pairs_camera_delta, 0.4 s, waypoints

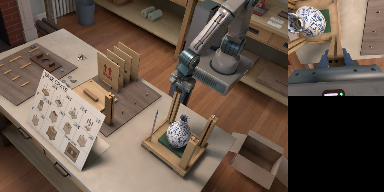R 166 -1 1242, -13 71 70, -76 -52 39, 34. Base. Camera 1095, 13 -71 -70

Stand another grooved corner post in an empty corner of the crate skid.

position x=-2 y=+11 z=+9 rotation rx=+0.0 ry=+0.0 rz=+0.0 grip=-10 | base forward=+0 left=+0 turn_left=+0.0
